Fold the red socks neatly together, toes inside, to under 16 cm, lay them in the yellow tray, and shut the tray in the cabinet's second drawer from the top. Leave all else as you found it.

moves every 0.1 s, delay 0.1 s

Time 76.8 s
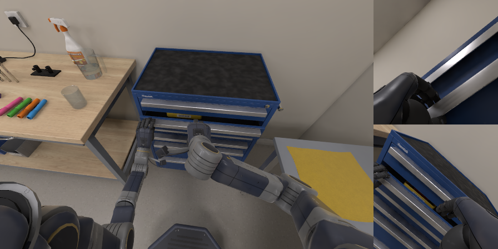C550 R505622332501596527500473596096t515488623i521605624m504606626r488607621l471604602e574616281 L457649379512515598496599485016t516471624i521441624m504440624r487441620l473442609e449634257 E507550

L503494516
L502495509
L502496503
L501496501
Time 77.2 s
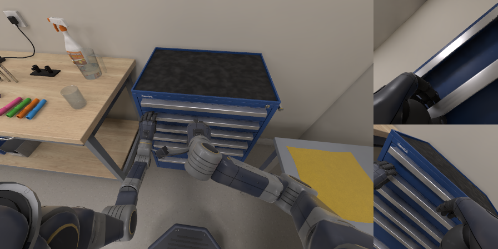C550 R505622332501596527500473596096t515488623i521605624m504606626r488607621l471604602e574616281 L458648388512515598496599485016t516471624i521441624m504441624r487441620l473442609e449632266 E507550

hold
L501496501
hold
hold
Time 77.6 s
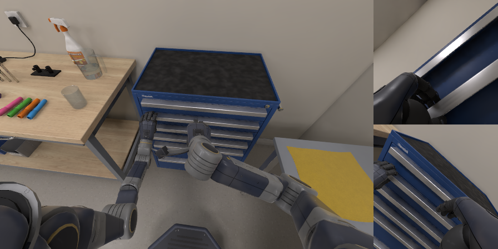C550 R505622332501596527500473596096t515488623i521605624m504606626r488607621l471604602e574616281 L458648389512515598496599486015t516471624i521441624m504441624r487441620l473442609e449632268 E507550

Lt504464484i499515494m501507497
L502499501t501484496i500506498m500503499r500501500
L503499501t500501500i500499500m500499500r500499500
Lt500502500i501498500m500498500r500498500l500498500
L504500500t500502499i500496500m500496500r500496500l500496500
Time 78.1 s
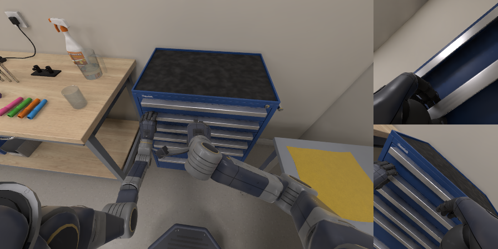C550 R505622332501596527500473596096t515488623i521605624m504606626r488607621l471604602e574616282 L458648389512514598496599486019t515475624i521441624m504441624r487441620l473442609e449632269 E507550

L503501496t501501499i500495500m500495500r500495500l500495500
L499502483t501507500i500488501m500488501r500488501l500487501
L496503470t500509500i500487501m500487501r500487501l500486501
L494502465t500509500i500490501m500489501r500489501l500487500
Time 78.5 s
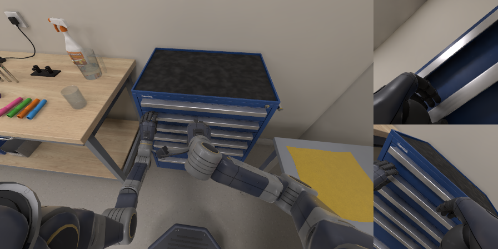C550 R505622332501596527500473596096t515488623i521605624m504606626r488607621l471604602e574616281 L458648385512515598496599485034t516480624i521432624m504431624r487431621l473432610e449633265 E507550

L494501465t500502501m500496501
L495501466t500507501i500490501m500490501r500490500l500488499
L495501466t500514500i500482500m500483500r500483500l500485499
L495501466t500521500i500476500m500477500r500479500l500482496
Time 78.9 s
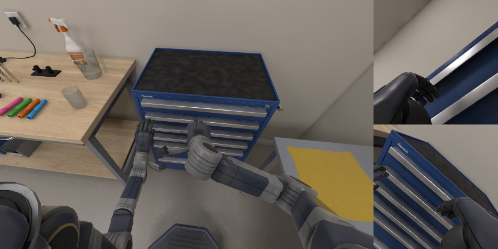C550 R505622332501596527500473596096t515488623i521605624m504606626r488607621l471604602e574616282 L456649370512516598496599484053t515488625i521420625m504420626r487419622l473417609e449635250 E507550

L495501468t500521498i500481499m500478499r500480500l500485494
L497500480
Li500494499m500493500r500492500
Ll499494497
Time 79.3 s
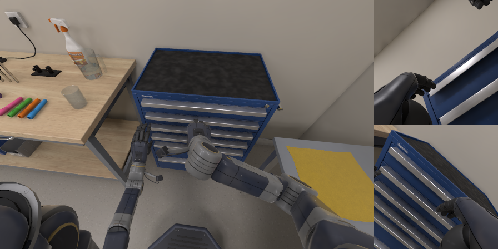C550 R505622333501596527500473596096t515488623i521605624m504606626r488607621l471604602e574616282 L454649360512516598496599484096t515511623i521397625m504395625r487396622l473402605e449634239 E507550

Lt500501500l499494497
Ll499495497
hold
hold
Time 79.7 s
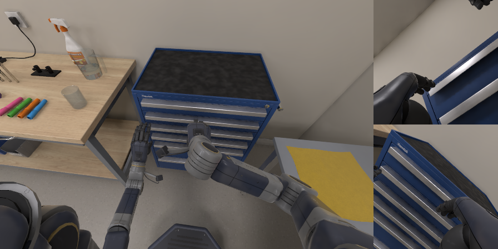C550 R505622332501596527500473596096t515488623i521605624m504606626r488607621l471604602e574616282 L454649360512516598496599485096t515512623i521394624m504394626r487394622l473397603e449634239 E507550

hold
hold
hold
hold
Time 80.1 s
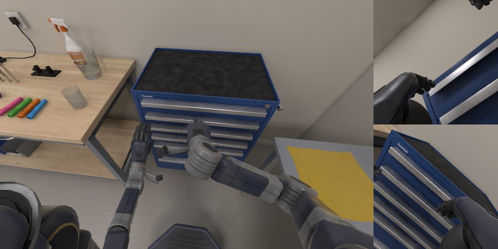C550 R505622332501596527500473596096t515488623i521605624m504606626r488607621l471604602e574616282 L455649360512516598496599485096t515512623i521394624m504394626r487394622l473399604e449634239 E507550

hold
hold
hold
hold
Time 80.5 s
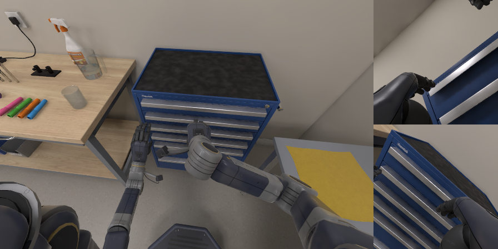C550 R505622332501596527500473596096t515488623i521605624m504606626r488607621l471604602e574616282 L455649360512516598496599485096t515512623i521394624m504394626r487394622l473399604e449634239 E507550

done
